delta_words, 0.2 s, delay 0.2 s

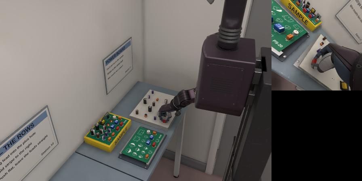R 130 961 1048, 0 100 0, -89 0 46, 4, tips 12 27 104, 15 52 105, 6 37 58, -8 34 52, -17 33 47. Base. Camera 1792, -2 59 81, 100 3 0

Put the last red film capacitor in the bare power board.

R up 7 close 4t504522491i502479490m500500497r500500498l500500498
